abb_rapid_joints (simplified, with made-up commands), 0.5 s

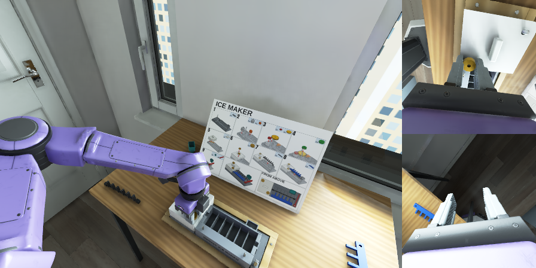R joints 87 123 110 130 48 111 21, 308 -549 232, 23 -30 -93, -78 -62 0, 56. L joints 110 48 62 123 69 86 120, 406 155 79, 0 1 -100, 96 -27 0, 25. Torso joints 693. Base. Camera 130 29 640, 73 27 -63, 34 -94 0
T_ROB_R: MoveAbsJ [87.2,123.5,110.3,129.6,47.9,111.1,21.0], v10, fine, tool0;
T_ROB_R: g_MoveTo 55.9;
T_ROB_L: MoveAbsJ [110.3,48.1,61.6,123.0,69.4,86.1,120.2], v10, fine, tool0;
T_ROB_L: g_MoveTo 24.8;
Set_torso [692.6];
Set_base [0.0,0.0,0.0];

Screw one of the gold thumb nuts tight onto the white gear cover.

T_ROB_L: MoveAbsJ [115.4,46.1,56.1,122.9,74.1,81.4,47.5], v50, fine, tool0;
T_ROB_L: g_MoveTo 0.0;
